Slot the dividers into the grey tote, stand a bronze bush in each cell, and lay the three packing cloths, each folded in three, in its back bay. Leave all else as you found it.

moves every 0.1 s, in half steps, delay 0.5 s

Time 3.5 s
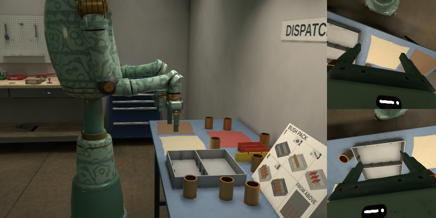C514 R513604572500600500479500598110e442551553 L495597634500600501479499598110e432548667

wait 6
Re511502467
R500498500e524502435
R501498498e532496421
Re536490421
Re541484422
Re546480425
Re550474430
R500498500e554468435
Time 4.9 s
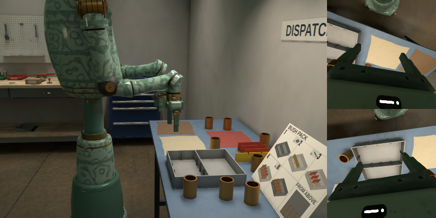C514 R513604572500600500479500598110e444552546 L495597634500600501479499598110e432548667

Re555462440
Re556456447
Re555454456
R499492497e539464467
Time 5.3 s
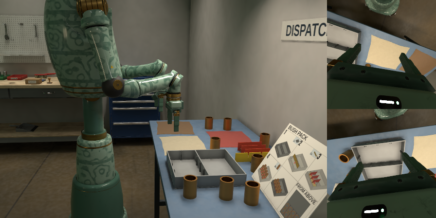C514 R513604572500600500479500598110e453549531 L496597634500600501479499598110e432548667

R500480496e519480476
R499462490
R500446484
R500428481 L498498499
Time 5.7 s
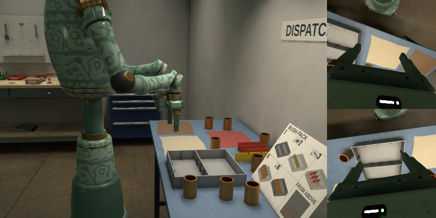C514 R512604572500600500479500598110e464541519 L496597634500600501479499598110e432548667

R499418478500500500500
R500412477e525454459
R500412477
R499418478
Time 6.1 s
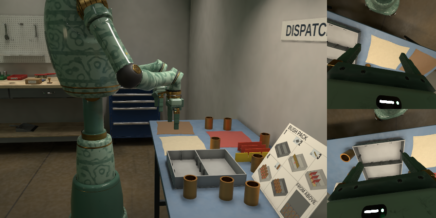C514 R512600571500600500479500598110e469536513 L496597634500600501479499598110e432548667

R498430480
R499448486
R499466490
R500482496
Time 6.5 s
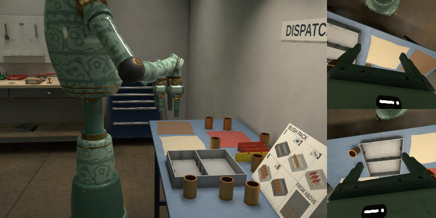C514 R512583566501600500479500598110e473529505 L495597634500600501479499598110e432548667

hold
R500498500
hold
hold
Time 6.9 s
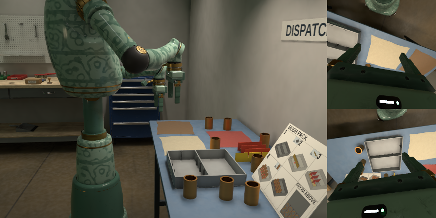C514 R512568562501600500479500598110e477520499 L495597634500600501479499598110e432548667

R500502500 L500498500
R500510500e498514499 Le499512497
R500518500e498524499 L500498500e499522495
R497526501e500530500 Le500530493
R500530500e501532498 Le502534489
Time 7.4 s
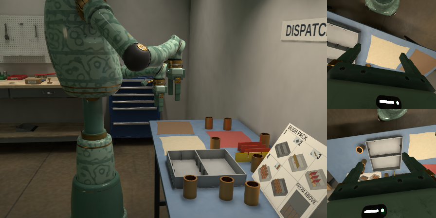C514 R512566562500600500479500598110e478519498 L495597634500600501479499598110e432548667

R500536500e501536498 Le501538487
R500538500e501538498 Le502540482
R498538499e498538499 Le501540479
R498536499e498538499 Le502538478
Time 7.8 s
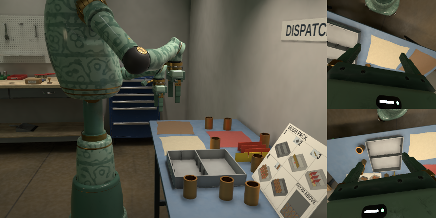C514 R512569562500600500479500598110e477522498 L496597634500600501479499598110e432550667

R500530500e500532500 Le502532478
R499524502e500526500 L500500500e502526478
R499518502e500518500 Le500518484
Re499510497
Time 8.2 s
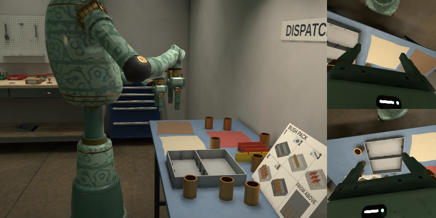C514 R512577562500600500479500598110e478529498 L496597634500600500479500598110e432558664

R500502500
hold
hold
L502494508501500498495
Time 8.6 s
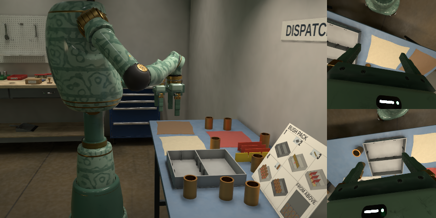C514 R512583562500600500479500598110e478536498 L496597634500600501479500598110e432565660

L505482515501500494480
L510468525502500489500
L516454535502500485480
L524442545504500482500e516494547
L524434550505500480486e531484594
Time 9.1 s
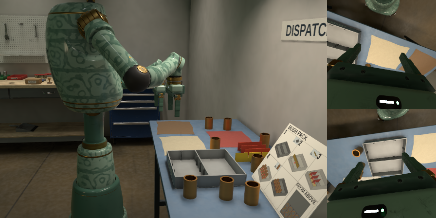C514 R512584562500600500479500598110e478537498 L496597634500600501479499598110e432566658

L523438551505500480500e535476604
L518448544503500483494e528472588
L513462529502500489500e520476564
L508474517501500494500e513482541
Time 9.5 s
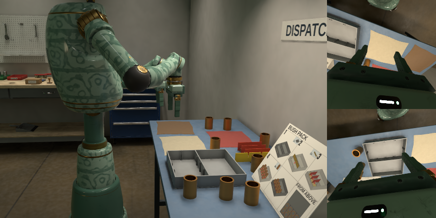C514 R512584562500600500479500598110e478537498 L498589640509600502479500598070e433566662

L505486508500500496500e506492520
hold
hold
L499500502
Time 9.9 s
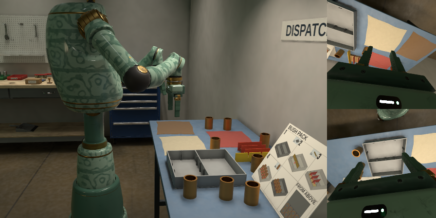C514 R512584562500600500479500598110e478537498 L503578649522597505479500598050e438562678

hold
hold
R500502500 L500502500e506496513
R500512500e510492492 L500512500e516488543
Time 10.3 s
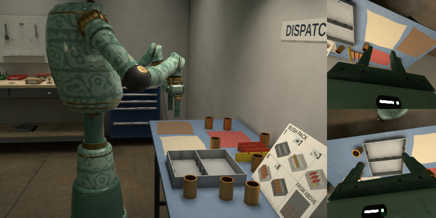C514 R512584562500600500479500598110e478537498 L504574651525597506479500598050e440560683

R499524502e516494486 L500524500e522486563
R500536500e515506488 L499538502e524492564
R500546500e511520490 L499548502e520502555
R498552499e509526494 L498554499e518508544
R498548499e508528495 L498548499e515512533
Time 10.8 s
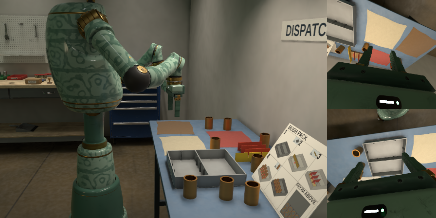C514 R512584562500600500479500598110e478537498 L504574651525597506479500598050e440560684

R500542500e508528495 L498542499e515516526
R500540500e508530495 L500540500e514518520
R500540500e505532496 L499542502e512520519
R500542500e505534496 L499542502e513520517
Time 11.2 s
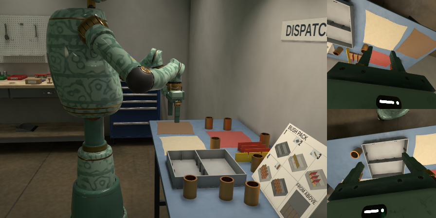C514 R512593562500600500479500598110e481540496 L504584651526596506479499598050e446559698

R499542502e507534497 L498542499e513522517
R499540502e507534497 L498540499e514522516
R498542499e505534496 L500540500e514522516
R500542500e505534496 L500542500e515522514
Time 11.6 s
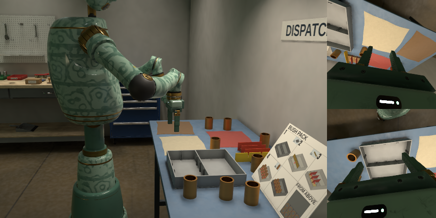C514 R512602562500600500479500598110e482545495 L504592651526597506479500598050e448562702

R500542500e507532497 L498542499e515520514
R500540500e507532497 L499540502e515518514
R498536499e508530495 L499536502e517514515
R497526501e510526495 L498526499e521508515
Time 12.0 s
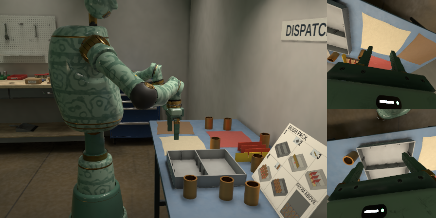C514 R512612562500600500479500598110e484554495 L504602651526597506479500598050e451567706

R500514500e508512495 L498514499e519494514
R500504500e504500498 Le511488509
hold
L497500501
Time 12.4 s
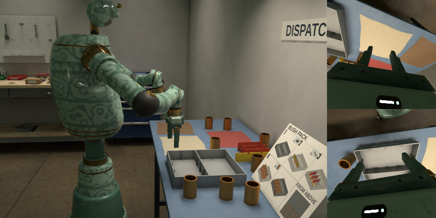C514 R512620562500600500479500598110e485559494 L504610651526596506479500598050e453571709

hold
hold
B500500498
B502502492
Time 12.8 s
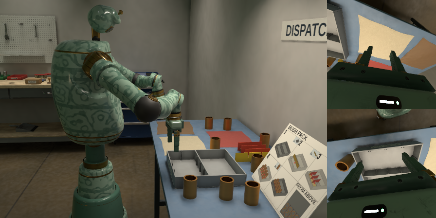C514 R513623562500600500479500598110e487562494 L504614651526596505479500598050e457570711

B504504484
B506507476
B507509468
B509510459
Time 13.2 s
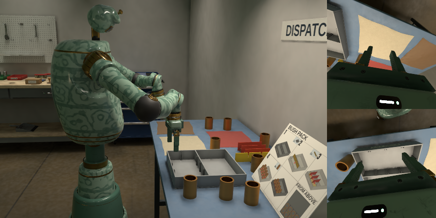C514 R512623562500600500479500598110e487562494 L504614651526597505479500598050e457570712

B511512451
B513514444
B515516438
B516517432
